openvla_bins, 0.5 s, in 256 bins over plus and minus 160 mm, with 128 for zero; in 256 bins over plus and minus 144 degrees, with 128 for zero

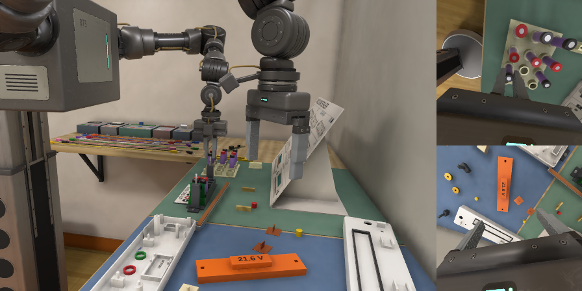R 93 28 528, -3 97 22, -47 -21 86, 110. L -28 31 1082, -3 97 23, 98 7 -17, 16. Camera 337, 3 -97 -23

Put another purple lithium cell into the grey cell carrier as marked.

128 128 128 128 128 128 255 129 87 113 128 128 128 23
